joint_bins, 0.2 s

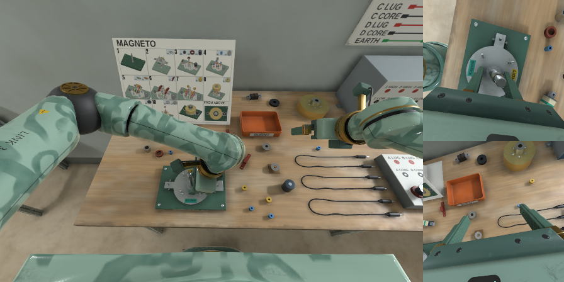R joints 46 72 -51 136 69 -90 -91, 445 -303 148, 57 -1 -82, -1 -100 0, 110. L joints 84 6 -109 105 119 -121 54, 331 56 37, 0 41 -91, 100 -1 0, 43. Torso joints 333. Base. Head 0 55. Camera 139 0 538, 57 0 -82, 0 -100 0

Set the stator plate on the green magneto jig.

128 128 128 129 128 128 128 255 142 128 130 137 142 128 133 98 128 128 128 128 128 128
